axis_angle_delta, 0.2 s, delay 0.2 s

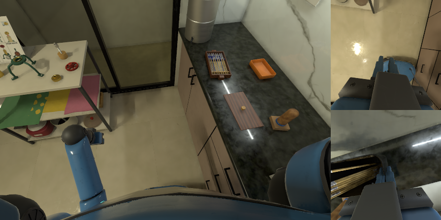R 147 -894 961, 6 -26 -96, -100 1 -7, 7. L 405 288 889, 26 -1 -97, 0 -100 1, 17. Base. Head -6 57. Camera 100 -8 1606, 54 -5 -84, -10 -100 0

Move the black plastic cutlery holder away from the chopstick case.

right position: 0.0 -0.2 -0.2; rotation: -0.01 -1.00 -0.04 0.4; gripper: 0.0
left position: 0.0 0.0 0.0
base: 0.0 0.0 0.0
